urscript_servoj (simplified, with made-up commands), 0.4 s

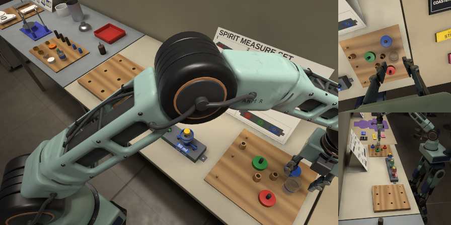R joints 42 51 -9 70 8 59 -44, 452 -455 968, 0 -1 -100, -13 -99 1, 55. Torso joints 422. Base. Camera 72 -305 1587, 48 39 -78, 56 -83 -6
servoj([0.7276, 0.8943, -0.1655, 1.2170, 0.1447, 1.0367, -0.7716])
rq_move(154)
set_torso([0.422])
set_base([0.000, 0.000, 0.0000])

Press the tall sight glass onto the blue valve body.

servoj([0.7228, 0.9142, -0.1637, 1.2182, 0.1458, 1.0131, -0.7665])
